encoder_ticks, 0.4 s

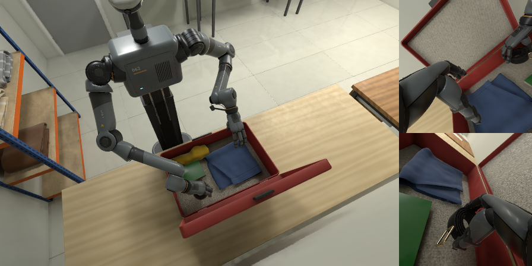R joints 42 25 -63 70 70 -37 -28, 583 9 86, 1 5 -100, 39 92 5, 84, tips 17 -1 124, 28 100 126, 6 98 125, -17 97 121. L joints -21 55 -16 136 10 -53 45, 452 270 263, 17 -1 -99, -98 7 -17, 96, tips 17 13 122, 29 -105 124, 6 -107 124, -18 -107 121. Torso joints 849. Base. Camera 883 -82 1172, -50 19 -85, 41 91 -4
2526,2331,1335,2848,2839,1627,1730,84,17,-1,124,28,100,126,6,98,125,-17,97,121,1809,2672,1864,3600,2159,1445,2557,96,17,13,122,29,-105,124,6,-107,124,-18,-107,121,849,0,0,2048

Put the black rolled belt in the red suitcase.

2526,2284,1332,2758,2882,1651,1651,68,18,18,126,28,89,128,5,96,126,-17,97,121,1808,2672,1864,3600,2159,1445,2558,96,17,13,122,29,-106,124,6,-106,124,-18,-106,121,850,0,0,2048
